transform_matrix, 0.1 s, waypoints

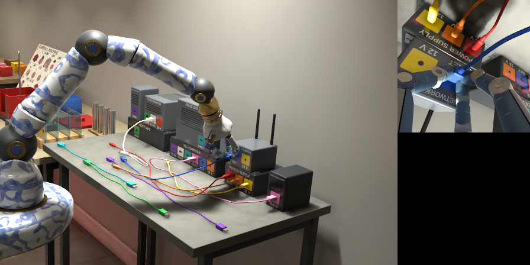R 652 -207 118, 52 5 -85, -9 100 0, 5, tips 0 -22 145, 3 2 145, -6 2 147. Base. Camera -424 -1420 653, 59 75 -28, 80 -60 6
matrix: -0.850 -0.088 0.520 0.652 -0.073 0.996 0.049 -0.207 -0.522 0.003 -0.853 0.118; gripper: 0.005; thumb: 0.000 -0.022 0.145; index: 0.003 0.002 0.145; middle: -0.006 0.002 0.147
base: 0.000 0.000 0.000

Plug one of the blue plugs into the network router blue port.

matrix: -0.853 -0.082 0.516 0.660 -0.068 0.997 0.045 -0.206 -0.517 0.003 -0.856 0.118; gripper: 0.040; thumb: 0.000 0.008 0.128; index: -0.033 -0.019 0.104; middle: 0.035 -0.020 0.101
